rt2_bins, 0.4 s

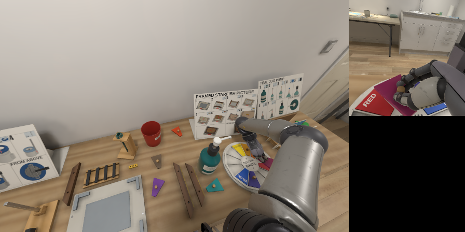R 270 -544 109, -34 -57 -75, -89 46 5, 8, tips 13 28 105, 20 48 106, 6 50 105, -8 32 50. Base. Camera 128 -27 698, 67 -21 -71, -30 -95 0

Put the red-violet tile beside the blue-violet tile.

0 118 127 124 126 130 121 255 128 128 128 128 128 128 128 128 128 128 128 128 128 128 128
